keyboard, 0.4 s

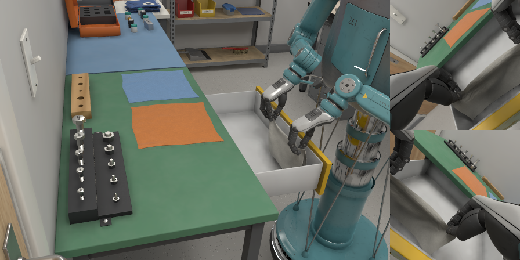R 280 619 1083, 1 100 0, -97 1 -26, 0, tips 15 36 124, 21 48 125, 4 46 125. L 334 619 901, 0 100 0, 96 0 26, 0, tips 16 -45 124, 21 -58 125, 4 -56 125. Base. Camera 1430, 2 53 85, 100 -4 0

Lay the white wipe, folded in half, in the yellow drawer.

R> a4 f8 L> a4 f9 s1
